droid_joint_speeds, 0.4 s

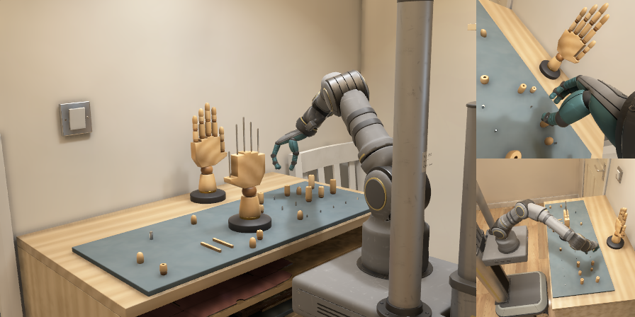R joints 17 41 -28 70 60 67 -75, 558 -203 112, -3 15 -99, 94 33 2, 29, tips 13 18 105, 20 60 105, 6 60 106. Torso joints 512. Base. Camera -518 925 474, 73 -65 -21, -67 -75 -3

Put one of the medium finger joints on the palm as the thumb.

[0.02, 0.15, 0.04, -0.05, -0.01, -0.23, -0.28, 0.64, 0.000, 0.000, 0.000, 0.000, 0.000, 0.000, 0.000, 0.000, 0.000, 0.000, 0.000, 0.000, 0.000]
